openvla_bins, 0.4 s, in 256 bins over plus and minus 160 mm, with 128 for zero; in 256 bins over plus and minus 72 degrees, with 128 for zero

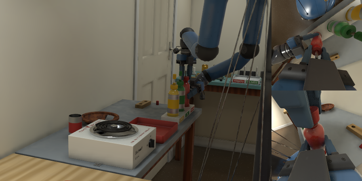R 259 23 2016, -65 47 -60, -74 -17 66, 50. L 263 -70 1999, -2 98 21, -92 6 -39, 34. Base. Camera 521, 2 -98 -21

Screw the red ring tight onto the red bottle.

128 128 128 128 128 128 109 128 128 128 128 127 128 124 128 128 128
